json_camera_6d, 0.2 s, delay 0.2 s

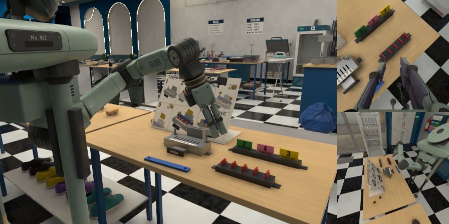R 144 48 766, 42 86 29, 13 26 -96, 36. Base. Camera 415, -3 -97 -26
{"arm": {"position": [0.144, 0.048, 0.766], "rotation": [0.899, -0.437, 0.007, 0.133, 0.258, -0.957], "gripper": 0.036}, "base": [0.000, 0.000, 0.000]}

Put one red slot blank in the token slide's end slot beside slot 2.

{"arm": {"position": [0.168, 0.064, 0.799], "rotation": [0.796, -0.559, 0.235, 0.421, 0.230, -0.878], "gripper": 0.021}, "base": [0.000, 0.000, 0.000]}
